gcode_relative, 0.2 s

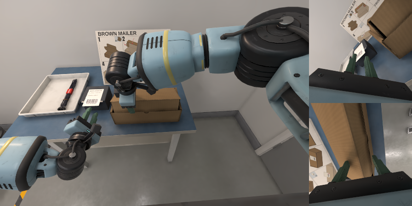R 550 64 134, 30 0 -95, -95 1 -30, 68. L 526 232 107, 99 4 -16, -13 -44 -89, 24. Base. Camera 192 -5 527, 66 -4 -75, -6 -100 0

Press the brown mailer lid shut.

T1 G91 G1 X-3.4 Y0.6 Z-9.9 A-0.1 B4.0 C0.0 S67.7
T2 G91 G1 X6.8 Y10.5 Z-3.0 A7.4 B-0.1 C-2.3 S24.2
